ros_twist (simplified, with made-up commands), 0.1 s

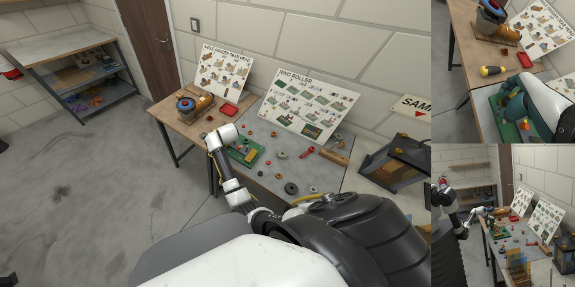R 519 -245 53, 0 0 -100, 95 -31 0, 30, tips 15 23 124, 23 68 125, 6 69 125, -10 40 66, -21 39 59. Base. Head -22 52. Camera 62 -31 701, 57 -23 -79, -38 -93 0

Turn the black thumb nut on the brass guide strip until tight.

twist: {linear: {x: -0.046, y: -0.069, z: 0.002}, angular: {x: 0.00, y: 0.00, z: 0.00}}
gripper: {position: 0.032}
thumb: {thumb_x: 0.000, thumb_y: 0.000, thumb_z: 0.000}
index: {index_x: 0.000, index_y: 0.000, index_z: 0.000}
middle: {middle_x: 0.001, middle_y: 0.009, middle_z: -0.001}
ring: {ring_x: 0.000, ring_y: 0.000, ring_z: 0.000}
little: {little_x: 0.000, little_y: 0.000, little_z: 0.000}
cmd_vel: {linear: {x: 0.003, y: 0.002}, angular: {z: 0.01}}
head: {pan: 0.00, tilt: 0.00}
